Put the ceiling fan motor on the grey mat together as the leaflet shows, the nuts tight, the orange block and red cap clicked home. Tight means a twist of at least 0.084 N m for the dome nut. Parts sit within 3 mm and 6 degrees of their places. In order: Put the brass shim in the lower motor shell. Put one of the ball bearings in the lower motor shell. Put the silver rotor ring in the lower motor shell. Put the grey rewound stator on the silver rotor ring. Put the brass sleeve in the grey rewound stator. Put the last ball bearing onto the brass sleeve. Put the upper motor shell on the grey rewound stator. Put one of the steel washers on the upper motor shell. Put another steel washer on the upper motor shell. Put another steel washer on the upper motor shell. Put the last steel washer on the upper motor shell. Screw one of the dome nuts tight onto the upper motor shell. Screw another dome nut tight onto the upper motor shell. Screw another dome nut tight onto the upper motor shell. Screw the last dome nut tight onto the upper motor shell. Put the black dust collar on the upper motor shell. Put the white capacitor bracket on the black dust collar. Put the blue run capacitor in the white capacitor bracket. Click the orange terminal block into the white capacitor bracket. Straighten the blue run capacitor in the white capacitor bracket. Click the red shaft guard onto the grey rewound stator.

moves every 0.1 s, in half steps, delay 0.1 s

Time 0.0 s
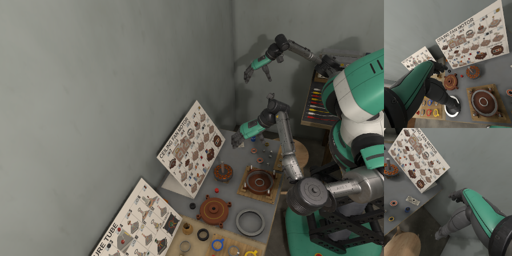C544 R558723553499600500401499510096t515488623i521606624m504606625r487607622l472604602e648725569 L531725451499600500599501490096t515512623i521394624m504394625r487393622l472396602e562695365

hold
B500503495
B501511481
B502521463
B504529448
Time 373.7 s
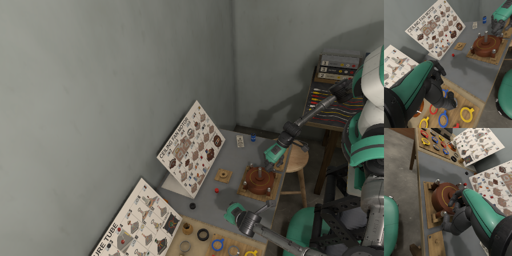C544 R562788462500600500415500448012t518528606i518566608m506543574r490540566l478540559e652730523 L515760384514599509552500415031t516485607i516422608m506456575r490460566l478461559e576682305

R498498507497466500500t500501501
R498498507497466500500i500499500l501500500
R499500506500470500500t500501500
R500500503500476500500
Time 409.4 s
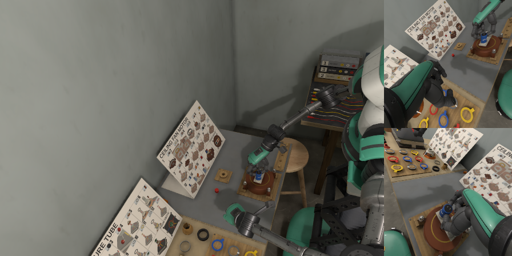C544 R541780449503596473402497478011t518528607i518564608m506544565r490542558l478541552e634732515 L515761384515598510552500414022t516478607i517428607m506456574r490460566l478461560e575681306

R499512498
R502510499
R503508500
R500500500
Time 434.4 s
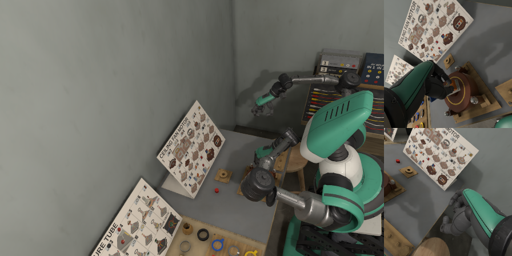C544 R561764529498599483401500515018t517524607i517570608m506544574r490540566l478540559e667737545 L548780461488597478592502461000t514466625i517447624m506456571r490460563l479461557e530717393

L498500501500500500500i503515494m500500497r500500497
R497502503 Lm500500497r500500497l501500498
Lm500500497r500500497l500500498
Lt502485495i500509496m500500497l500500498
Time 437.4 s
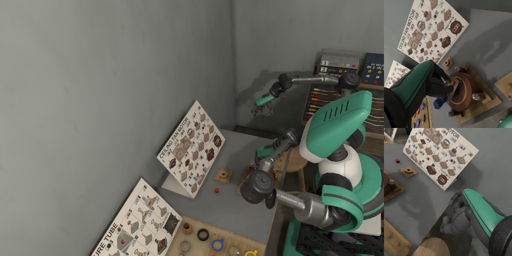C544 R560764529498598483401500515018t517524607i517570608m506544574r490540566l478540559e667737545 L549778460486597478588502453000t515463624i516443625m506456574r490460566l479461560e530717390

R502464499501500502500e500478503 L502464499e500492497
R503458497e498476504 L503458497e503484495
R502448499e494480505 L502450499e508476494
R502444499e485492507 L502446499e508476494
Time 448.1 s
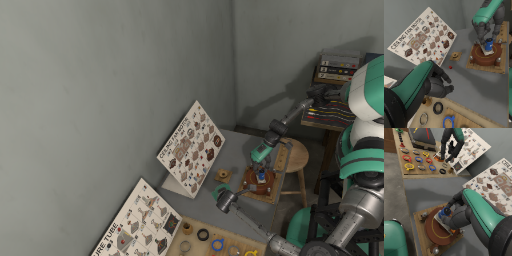C544 R545772447508598479406500465011t515529624i515566625m507545563r490542556l478542551e626736524 L506763407516598506532500405000t515463624i516443625m506456574r490460566l479461560e559703319

hold
hold
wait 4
R502502499
R502504499503500503500
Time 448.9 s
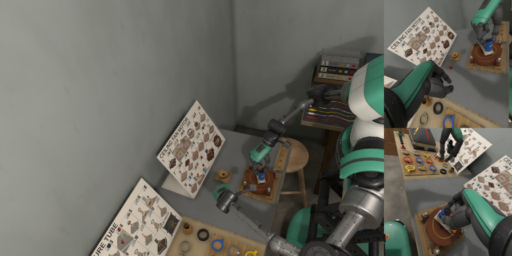C544 R545772447508597478406500465011t515529624i515566625m507545563r490542556l478542551e626736524 L506763407517598506532501405000t515463624i516443625m506456574r490460566l479461560e559703319

R502506499505500503500
R502508499
R502510499
R502512499
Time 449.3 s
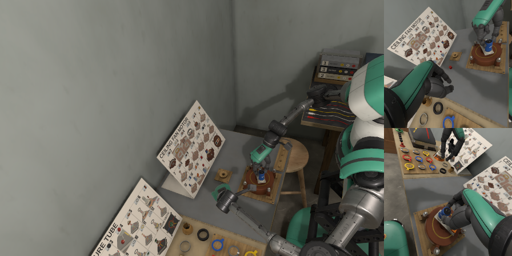C544 R545774447506598481406499465011t515529624i515566625m507545563r490542556l478542551e626736524 L506763407516598506532501405000t515463624i516443625m506456574r490460566l479461560e559703319

R500512500
R500510500
R501510502
R501510502
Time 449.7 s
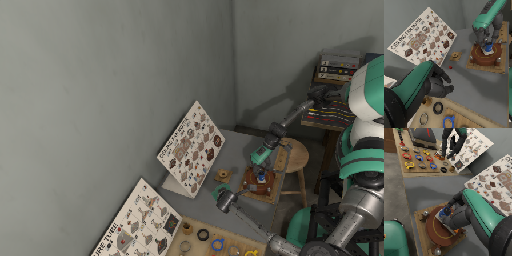C544 R545776447506598481406499465011t515529624i515566625m507545563r490542556l478542551e627737524 L506763407516598506532501405000t515463624i516443625m506456574r490460566l479461560e559703319

R501510502
R500498500
hold
hold
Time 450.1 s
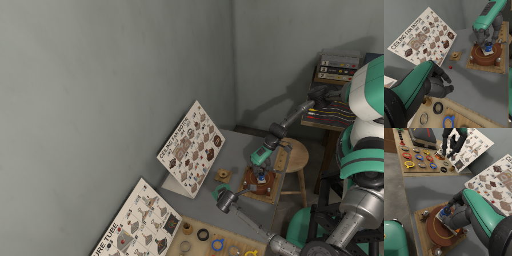C544 R545777447506598481406499465011t515530624i515566625m507545563r490542556l478542551e627737523 L506763407516598506532501405000t515463624i516443625m506456574r490460566l479461560e559703319

hold
hold
hold
R498500501500506500500
R498498501498514501500
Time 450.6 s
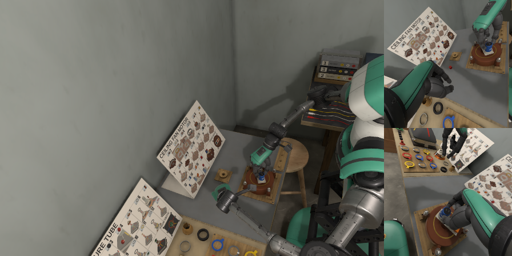C544 R545777447506598481406499465011t515530624i515566625m507545563r490542556l478542551e627737523 L506763407516598506532501405000t515463624i516443625m506456574r490460566l479461560e559703319

R497498500500518500500
R497498500500518500500
R497498500500516500500
R496500501500518500500
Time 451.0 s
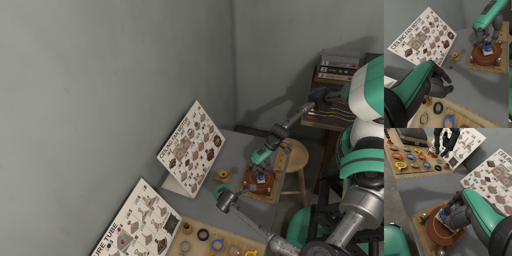C544 R544776447504598480403499477011t515530624i515566625m507545563r490542556l478542551e627739522 L506763407516598506532501405000t515463624i516443625m506456574r490460566l479461560e559703319

R496500501500518500500
R497500500500518500500
R497500500500518500500
R496498501500518500500
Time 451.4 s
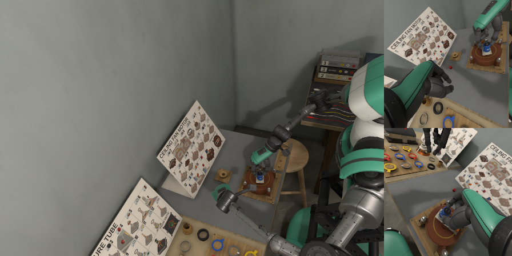C544 R543777447501598479400499491011t515530624i515566625m507545563r490542556l478542551e628741521 L506763407516598506532500405000t515463624i516443625m506456574r490460566l479461560e559703319

R497498503502518499500
R498500501500518500500
R497500500500516500500
R496500501500514500500
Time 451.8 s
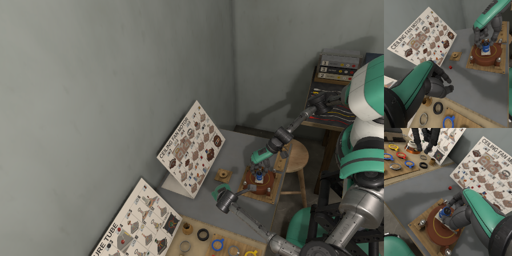C544 R542777448498598479400499504011t515530624i515566625m507545563r490542556l478542551e627743518 L506763407517598506532500405000t515463624i516443625m506456574r490460566l479461560e559703319

R498500501502510499500
R500500500502506499500
hold
hold
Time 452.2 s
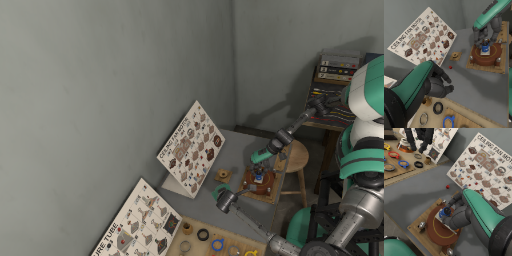C544 R542776448497598480401499511011t515530624i515566625m507545563r490542556l478542551e627744517 L506763407517598506532501405000t515463624i516443625m506456574r490460566l479461560e559703319

hold
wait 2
R500500500500504500500
R498500501500508500500
R498500501500508500500
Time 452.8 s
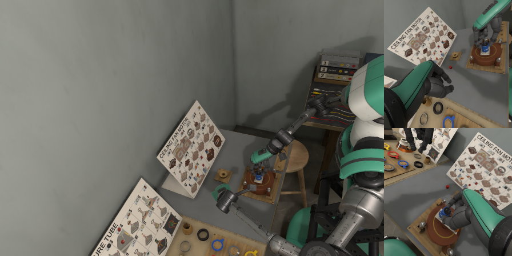C544 R542777448497598480401499512011t515530624i515566625m507545563r490542556l478542551e627744516 L506763407516598506532501405000t515463624i516443625m506456574r490460566l479461560e559703319

R498500501500508500500
hold
hold
R500500500501496502500
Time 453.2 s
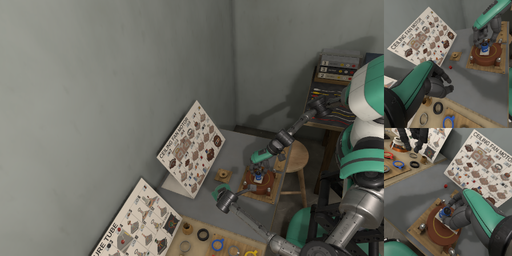C544 R541777448496598480401499517011t515530624i515566625m507545563r490542556l478542551e627745515 L506763407516598506532501405000t515463624i516443625m506456574r490460566l479461560e559703319

R502500499501494502500
R503500500500496500500t499506499i501492498r500501500
Rt499505499i501494499
Rt500502500i500498500r500500499
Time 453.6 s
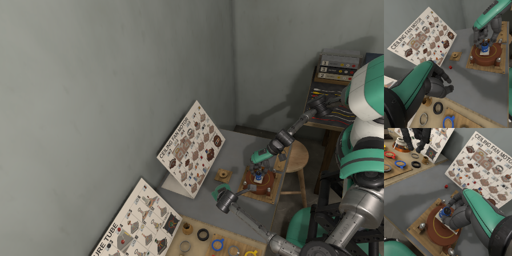C544 R541777448496598480401499514011t515529624i515566625m507545563r490543556l478542551e627745516 L506763407516598506532501405000t515463624i516443625m506456574r490460566l479461560e559703319

R500500500t501500500i500501500r500499500
Rt501499500i500501500
Rt500498500i500502500
Rt500498500i500502500
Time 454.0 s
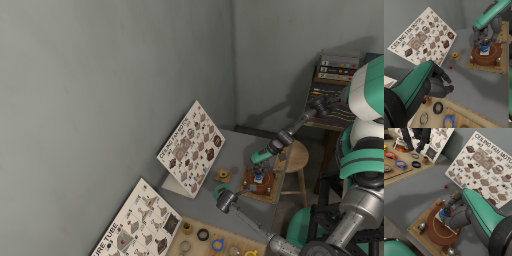C544 R541777448496598480401499514013t515528624i515568625m507545563r490542556l478542551e627745516 L506763407516598506532501405000t515463624i516443625m506456574r490460566l479461560e559703319

Rt500494500i500505500m500500502r500500501l500499501
Rt500494500m500499505r500499502l500499503
Rt500495500m500500506r500499506l500499503
Ri500502500m500500506r500499504l501499506
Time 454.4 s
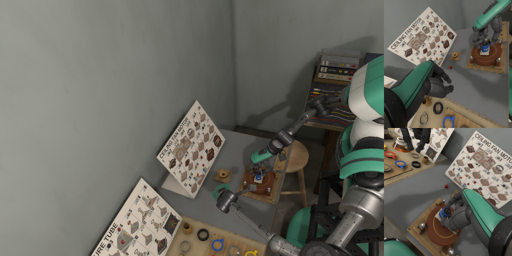C544 R541777448496598480401499514020t515523624i515572625m507544565r490542557l478541552e627745516 L506763407516598506532501405000t515463624i516443625m506456574r490460566l479461560e559703319

Rm500500506l501500504
Rt500499500r500500502l500500503
Rl500500502
Rm500500501r500500502
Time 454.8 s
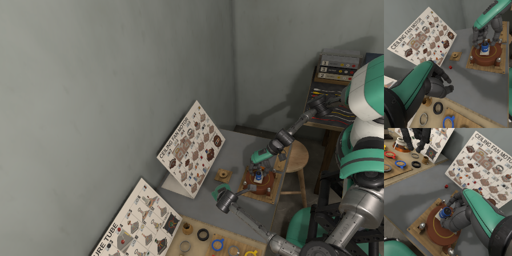C544 R541777448496598480401499514024t515520624i515574625m507544573r490541562l478540557e627745516 L506763407516598506532501405000t515463624i516443625m506456574r490460566l479461560e559703319

Rr500500502
R500498500r500500502
R500492500r500500502l501499501
R500484500e492490506
R500476500
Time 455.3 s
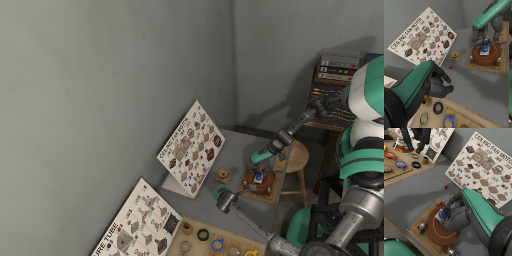C544 R541776448496598480401499514024t515520624i515574625m507544574r490541565l479539559e627745516 L506763407517598506532501405000t515463624i516443625m506456574r490460566l479461560e559703319

R498468501
R491458502
R480456501
R446468503
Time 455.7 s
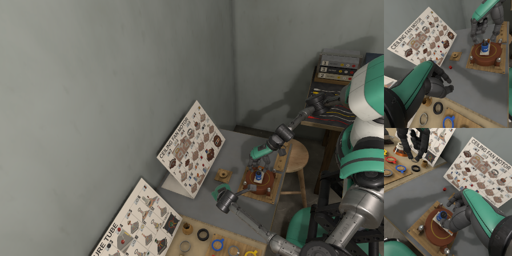C544 R540768448496598480401499514024t515520624i515574625m507544574r490541566l479539559e624742517 L506763407516598506532501405000t515463624i516443625m506456574r490460566l479461560e559703319

R416488504t500502500i500498500
R401506505497500500500t500504500i500495500
R400520503t500500501i500499500
R408538504t500504500i500496500l500500499
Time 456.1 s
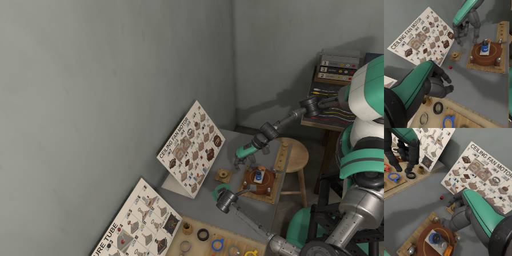C544 R523766449497598479401500514020t515523624i515571625m507544574r490541566l479539559e614740511 L506763407516598506532500405000t515463624i516443625m506456574r490460566l479461560e559703319

R417556505t500501500i500498500l500500501e462492462
R423566506t500503500i500497500l500500501
R426570503t501507499i501493499m500500499r500500499l500500499
R428572504t500501500i499500500m500500501r500499500l500500499
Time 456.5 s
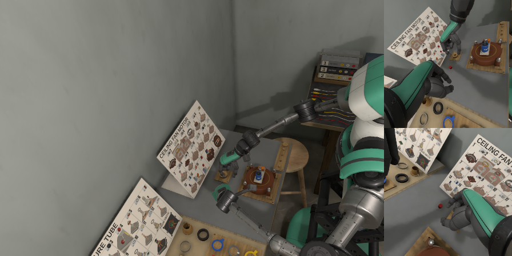C544 R503780449497598478401500514015t515526624i515567625m507544574r490541566l479539560e603738500 L506763407516598506532500405000t515463624i516443625m506456574r490460566l479461560e559703319

R434572504498502501500t500498500i500502500
R454566504r500500501l500500501
R476556502
R491538502
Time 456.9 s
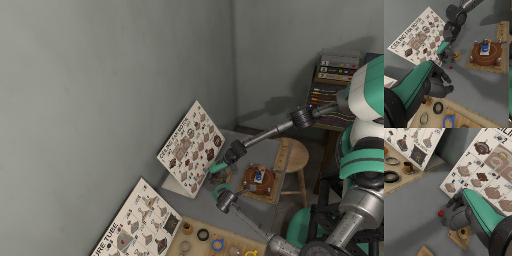C544 R493792450498597477401501514017t515524624i515569625m507544575r490540566l478539559e598736490 L506763407516598506532500405000t515463624i516443625m506456574r490460566l479461560e559703319

R498520501
hold
hold
R500500500
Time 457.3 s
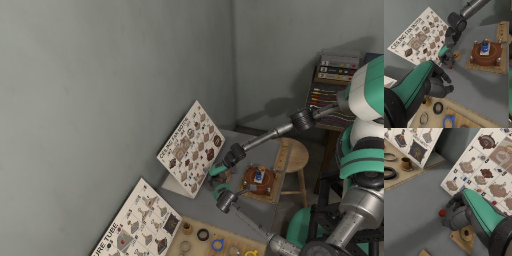C544 R492796450497597477401500514017t515524624i515569625m507544575r490540566l478539560e597737487 L506763407516598506532501405000t515463624i516443625m506456574r490460566l479461560e559703319

hold
hold
R496514495e492490493
R492528491501500502500e485484484
R494532492e487488480
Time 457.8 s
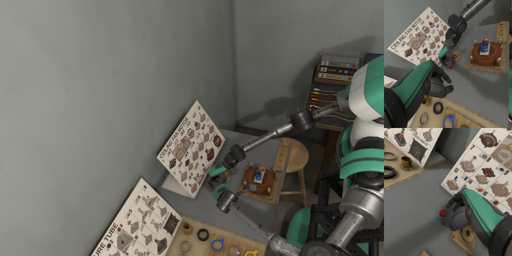C544 R491798449497597478401500515017t515524624i515569625m507544575r490540566l478539560e597736487 L506763407516598506532500405000t515463624i516443625m506456574r490460566l479461560e559703319

R497526497e493496485
R500514500e497498493
R500504500e497500497
hold
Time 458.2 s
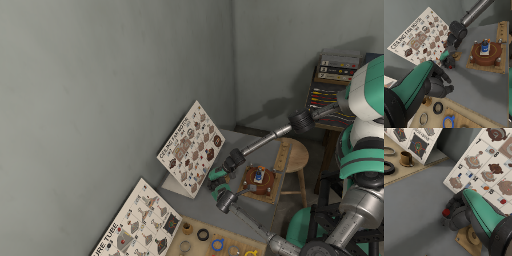C544 R491803448496597478401499514017t515524624i515569625m507544575r490540566l478539560e595734483 L506763407517598506532500405000t515463624i516443625m506456574r490460566l479461560e559703319

Rt500503500i500498500
Rt500505500i500496500
Rt500505500
Rt500504500i500496500
Rt500504500i500496500
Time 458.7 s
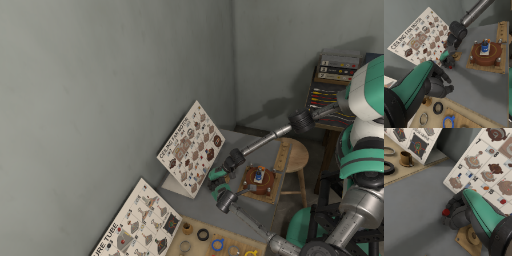C544 R491803449496597478401499515011t515529624i516566625m507544575r490540566l478539560e595734483 L506763407517598506532501405000t515463624i516443625m506456574r490460566l479461560e559703319

Ri500496500
Rt500504500i500496500
Rt500502499i500498499m500500499
Rt500506498i501494498m500500498r500500498l501500498
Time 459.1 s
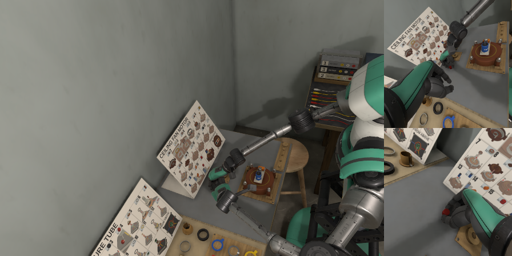C544 R491803449496597478401499515007t515531625i515563626m507544575r490540566l478539560e595734483 L506763407516598506532501405000t515463624i516443625m506456574r490460566l479461560e559703319

Rt501510497i502490497m500500497r500500497
Rt501511497m500500497r500500497l501500497
Ri501490497m500500497r500500497
Rm500500497r500500497l501500497
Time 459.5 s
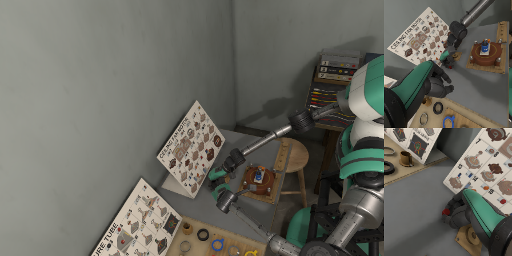C544 R491803449496597478401499515006t515532624i516562625m507544572r490540564l479539558e595734483 L506763407517598506532500405000t515463624i516443625m506456574r490460566l479461560e559703319

Rm500500497r500500497
Rm500500497r500500497l500500498
R500496500m500500497r500501497l500500498
R503476500
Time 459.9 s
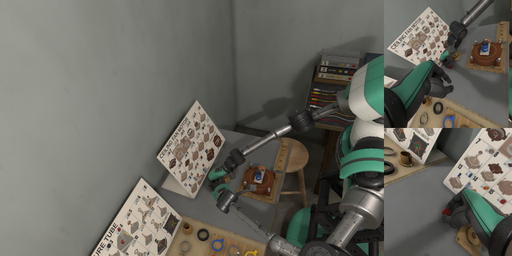C544 R491803449496597478401499515006t515532624i515562625m507544568r490540560l479539555e595734483 L506763407516598506532501405000t515463624i516443625m506456574r490460566l479461560e559703319

R507454502m500500497r500501498l500501498e503490539
R522436505500502500500
R542428507500504500500m500500497r499501498
R556422509499504498500
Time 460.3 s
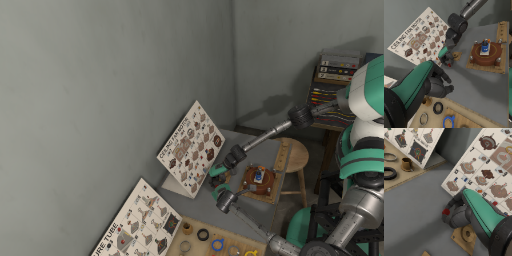C544 R493794449496598478401499515006t515532624i515562625m507544565r490541558l479540552e596733491 L506763407517598506532501405000t515463624i516443625m506456574r490460566l479461560e559703319

R564420510499506498500m500501499r500501499l500501499
R568422512500506497500
R570424513500506497500e532490559
R575432514499506498500e535488556
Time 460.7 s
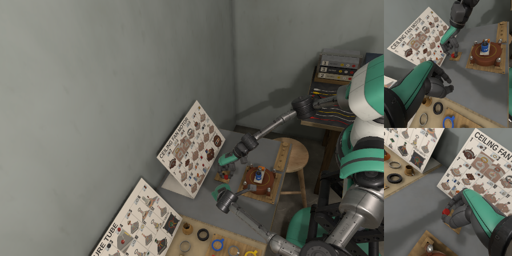C544 R506778451495598479402499520006t515532624i515562625m507545563r490542556l478541551e604734506 L506763407517598506532501405000t515463624i516443625m506456574r490460566l479461560e559703319

R581444515499506498500e540492553
R587460515499506498500
R591476517500508497500
R592488516500508497500
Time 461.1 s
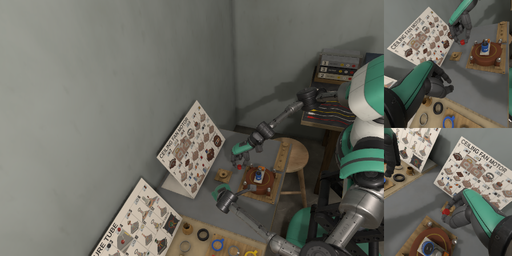C544 R523766455493597478403499525006t515532624i515562625m507545563r490542556l478541551e613732518 L506763407517598506532501405000t515463624i516443625m506456574r490460566l479461560e559703319

R589498515500508497500
R571510512499506498500
R550518508499504498500
R527518504
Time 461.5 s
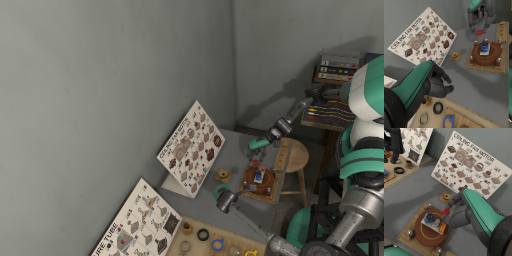C544 R541765458492597479405499530006t515532624i515562625m507545563r490542556l478541551e624734525 L506763407517598506532501405000t515463624i516443625m506456574r490460566l479461560e559703319

R508512501
hold
hold
hold
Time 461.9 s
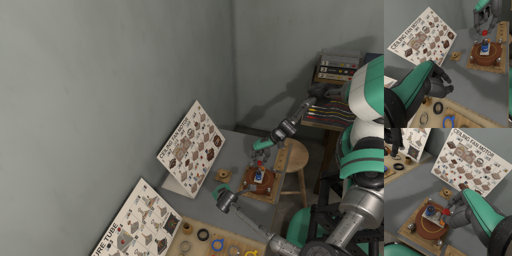C544 R544768459493597479405500531006t515532624i515562625m507545563r490542556l478541551e627735526 L506763407517598506532501405000t515463624i516443625m506456574r490460566l479461560e559703319

hold
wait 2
R501500494
R501502492e493498498
R500504490
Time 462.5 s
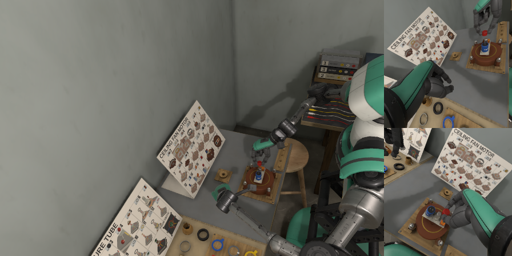C544 R544768458493597479405500531006t515532624i515562625m507545563r490542556l478541551e627735526 L506763407516598506532500405000t515463624i516443625m506456574r490460566l479461560e559703319

R501502492500500503500
R502502490
R501502492
R501502492
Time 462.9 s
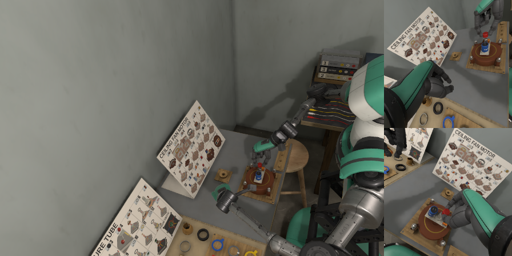C544 R544769456492597479405499531006t515532624i515562625m507545563r490542556l478541551e626735525 L506763407516598506532500405000t515463624i516443625m506456574r490460566l479461560e559703319

R502504493
R501508494
R499510498
R500510500
